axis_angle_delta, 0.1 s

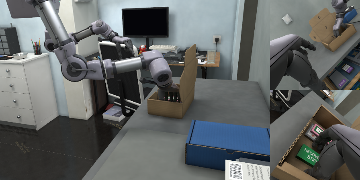R 504 -217 858, 1 2 -100, 58 81 2, 59, tips 15 6 124, 23 80 126, 5 80 125, -14 80 122, -35 80 109. L 404 190 1012, 27 -33 -91, -58 69 -43, 71, tips 15 12 123, 26 -105 125, 5 -44 75, -11 -40 66, -27 -38 59. Base. Camera 208 -1148 1297, 16 93 -34, 98 -19 -5

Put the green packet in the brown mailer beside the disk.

right position: 0.0 -0.1 1.9; gripper: 5.6; thumb: 0.0 0.3 0.0; index: 0.1 0.0 0.0; middle: 0.0 0.0 0.0; ring: 0.0 -0.1 0.0; little: 0.0 0.1 0.0
left position: 0.0 0.0 0.0; gripper: 7.1; thumb: 0.0 0.0 0.0; index: 0.0 -0.1 0.0; middle: 0.0 0.1 -0.1; ring: 0.0 0.0 0.0; little: 0.0 0.0 0.0
base: 0.0 0.0 0.0
